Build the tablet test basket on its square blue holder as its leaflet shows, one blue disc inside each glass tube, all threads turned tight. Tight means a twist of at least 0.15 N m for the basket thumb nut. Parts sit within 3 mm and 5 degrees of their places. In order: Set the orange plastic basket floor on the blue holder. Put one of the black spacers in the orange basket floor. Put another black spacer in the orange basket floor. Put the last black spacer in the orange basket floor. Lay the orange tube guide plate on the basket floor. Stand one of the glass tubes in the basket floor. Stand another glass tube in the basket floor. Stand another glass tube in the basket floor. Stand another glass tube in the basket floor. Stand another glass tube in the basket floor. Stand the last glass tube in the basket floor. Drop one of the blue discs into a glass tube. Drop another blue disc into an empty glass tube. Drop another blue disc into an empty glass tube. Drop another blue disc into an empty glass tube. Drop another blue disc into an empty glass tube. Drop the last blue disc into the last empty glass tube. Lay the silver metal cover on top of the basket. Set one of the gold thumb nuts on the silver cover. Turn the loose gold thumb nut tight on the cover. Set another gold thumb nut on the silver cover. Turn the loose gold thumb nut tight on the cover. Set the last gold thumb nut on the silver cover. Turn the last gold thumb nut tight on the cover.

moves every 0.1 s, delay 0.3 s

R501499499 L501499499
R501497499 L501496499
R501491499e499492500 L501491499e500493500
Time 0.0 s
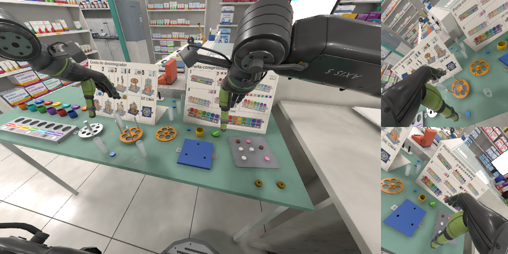C541 R529554325500600501519499598096t515488623i521606624m504606625r487607622l472604602e598519280 L434554340500600501480501402096t515512623i521394624m504394625r487393622l472396602e380526261

R501483498e500484500 L501483498e499485500
R501477498e499478500 L501476498e500479500
R501473499e499477500 L501472499e501476500
R501475499e499477500 L501474499e501477500
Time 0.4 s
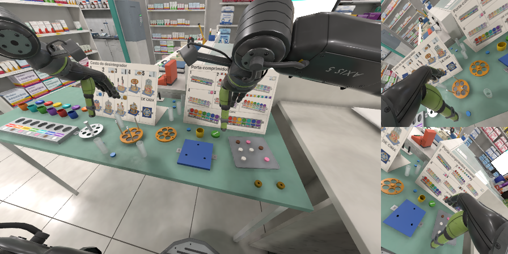C541 R529553325500600500519500598096t515488623i521606624m504606625r487607622l472604602e597519280 L434553340500600500480500402096t515512623i521394624m504394625r487393622l472396602e380527261

R500477498e499478500 L501476499e500478500
R501479498e499479500 L501479498e500480500
R501479499e500480500 L501480499e499481500
R501479499e500480501 L501479499e499481500
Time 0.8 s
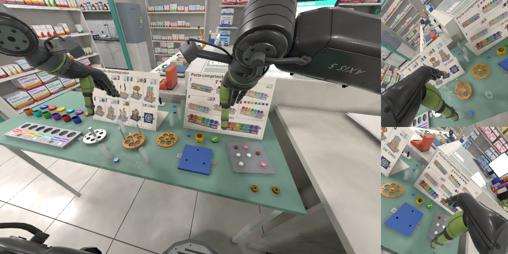C541 R529552325500600500519500598096t515488623i521606624m504606625r487607622l472604602e597519280 L434552340500600500480500402096t515512623i521394624m504394625r487393622l472396602e380526261

R501479499e500480501 L501478499e500480500
R501480498e500480500 L501479498e500480500
R501481498e500481501 L501481498e499482500
R501487498e501484501 L501486498e498486500
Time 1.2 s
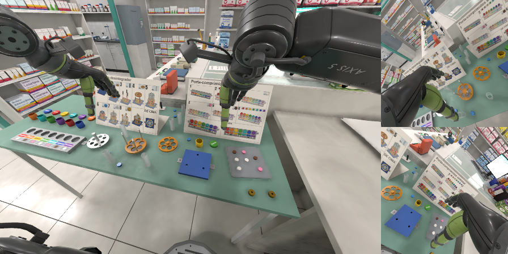C541 R529552325500600500519500598096t515488623i521606624m504606625r487607622l472604602e597519279 L434552340500600501480501402096t515512623i521394624m504394625r487393622l472396602e380526261

R501494499
hold
hold
hold
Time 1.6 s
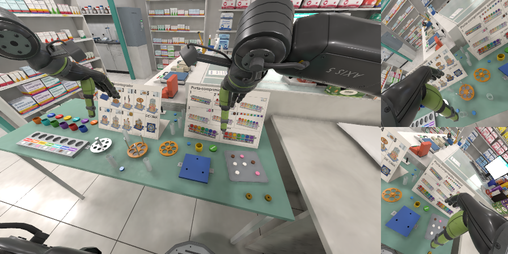C541 R529554325500600500519500598096t515488623i521606624m504606625r487607622l472604602e597519280 L434553340500600501480501402096t515512623i521394624m504394625r487393622l472396602e380527261

hold
R501499498
Ri499500500m500491500r500498500
Ri497500500m500470494r500475500l501490505
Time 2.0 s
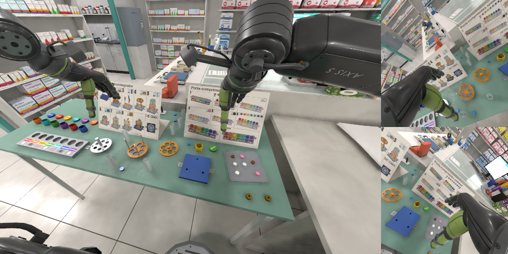C541 R529553325500600500519500598096t515488623i521606624m504606625r487607622l472604602e597518280 L434553340500600500480501402096t515512623i521394624m504394625r487393622l472396602e380526261

Ri495500500m501447474r501445484l504460505
Ri495500500m502449453r502441459l507438483
Rm502470457r502462446l506448457
Rr501487462l503476456
Rr501499484l500498473
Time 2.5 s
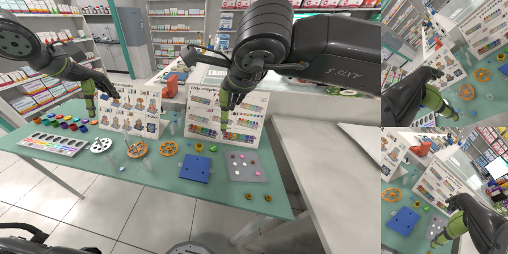C541 R529554325500600500519500598086t515488623i518605624m504573618r488578620l473590609e597518279 L434553340500600500480501402096t515512623i521394624m504394625r487393622l472396602e380526261

Rl500500493
Rr500500499l501500498
Rr500500499l501500498
Rl501500498
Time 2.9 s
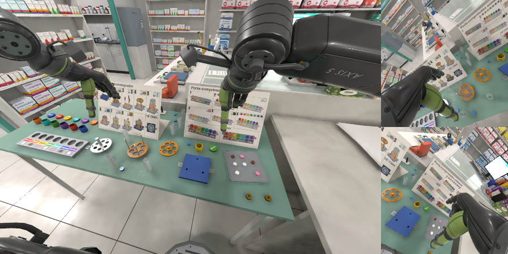C541 R529553325500600500519500598072t515488623i515605624m506543575r490540568l478538563e597518279 L434553340500600500480501402096t515512623i521394624m504394625r487393622l472396602e380526261

Rl500500499
hold
Rl500501500
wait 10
R501499498500500501500
R500501498499501502500
R499503496497502504500
R497505495495504507500e502502500
R496507494493506510500e504502499
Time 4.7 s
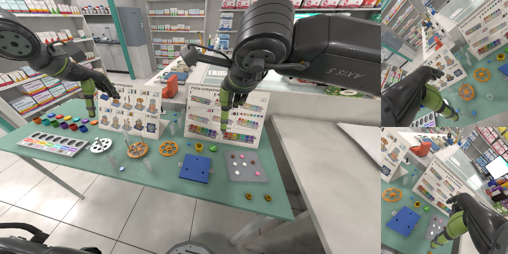C541 R529554325499600500520500598072t515488623i515605624m506543575r490540566l479539560e598518279 L434553340500600500480501402096t515512623i521394624m504394625r487393622l472396602e380526261

R494508492492507513500e505505500
R493510490489509515500e507507500
R492510488487511517500e507508500
R490509487485514519500e508509499
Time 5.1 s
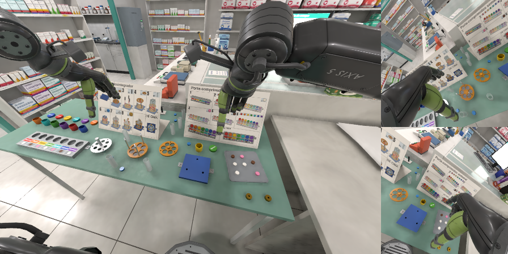C541 R526557323487599492525511596072t515488623i515605624m506543575r490540566l479539560e599520279 L434553340500600501480501402096t515512623i521394624m504394625r487393622l472396602e380526261

R488508486482516521500e509509498
R488506486479519523500e510512498
R487502486476522524500e511513498
R487498487473524525500e512514497
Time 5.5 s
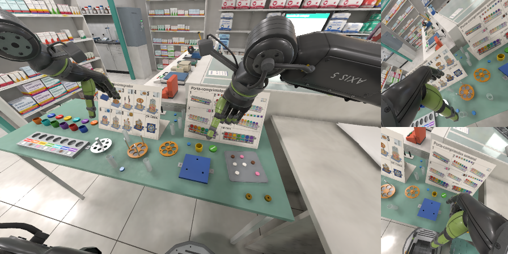C541 R520561317459589478536538586072t515488623i515605624m506543575r490540566l479539560e602523279 L434554340500600500480500402096t515512623i521394624m504394625r487393622l472396602e380526261

R487494489470526525500e512514497
R488491491466529525500e512515496
R490487495462531524500e513516495
R493483500458532524500e513516494
